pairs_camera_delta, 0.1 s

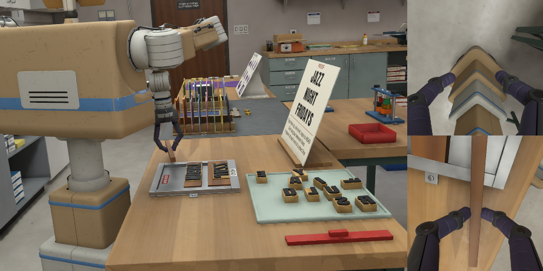R -119 43 1509, 12 96 26, -98 16 -13, 10, tips 0 -13 145, 0 14 146. L -533 -33 1669, 5 97 26, 91 -15 40, 56, tips 0 37 146, 0 -36 147. Base. Camera 467, -6 -97 -25

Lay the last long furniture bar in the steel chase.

R: position x=+0 y=+0 z=+9 rotation rx=-0.7 ry=+0.1 rz=-0.1 grip=-10 thumb thumb_x=+0 thumb_y=+19 thumb_z=-10 index index_x=+0 index_y=-31 index_z=-16 | L: position x=-1 y=+2 z=+10 rotation rx=-0.6 ry=+0.1 rz=-0.1 grip=+1 thumb thumb_x=+0 thumb_y=+0 thumb_z=+0 index index_x=+0 index_y=+0 index_z=+0 | base forward=-15 left=-7 turn_left=-1.4
